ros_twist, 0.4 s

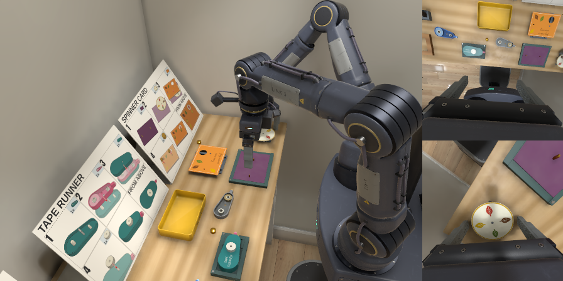R 401 -386 25, -1 -1 -100, 75 67 -1, 110. L 371 66 324, 0 0 -100, 0 -100 0, 110. Base. Camera 257 795 955, 23 -74 -63, -97 -25 -5

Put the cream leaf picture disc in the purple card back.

right_twist: {linear: {x: -0.001, y: 0.000, z: 0.000}, angular: {x: 0.00, y: 0.00, z: 0.00}}
right_gripper: {position: 0.090}
left_twist: {linear: {x: 0.000, y: 0.000, z: 0.000}, angular: {x: 0.00, y: 0.00, z: 0.00}}
left_gripper: {position: 0.110}
cmd_vel: {linear: {x: 0.000, y: 0.000}, angular: {z: 0.000}}
